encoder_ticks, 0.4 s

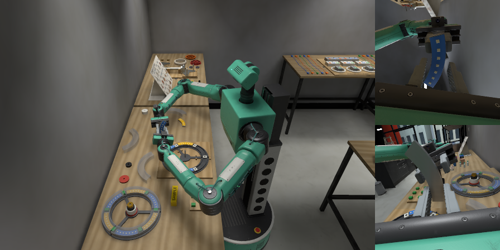R joints 75 54 -85 110 -6 34 -95, 539 -62 213, 0 100 0, 100 0 -1, 23. L joints 79 43 -86 110 -7 24 -105, 536 -35 244, -1 -100 0, 97 -1 23, 38. Torso joints 597. Base. Camera 577 1145 1104, -13 -80 -58, -99 17 -1
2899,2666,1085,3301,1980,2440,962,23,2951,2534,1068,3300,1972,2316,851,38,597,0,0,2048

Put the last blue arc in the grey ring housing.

2896,2665,1088,3300,1980,2440,958,0,2952,2534,1068,3300,1972,2317,852,0,597,0,0,2048
